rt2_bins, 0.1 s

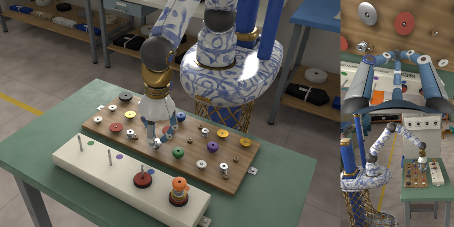R 538 43 926, 0 -1 -100, 30 95 -1, 17, tips 0 -16 147, 15 9 147, -15 9 147. Base. Camera 1065 374 1498, -69 -38 -62, -50 87 2

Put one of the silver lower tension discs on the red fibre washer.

0 133 130 143 128 128 128 250 128 128 128 128 128 128 128 128 128 128 128 128
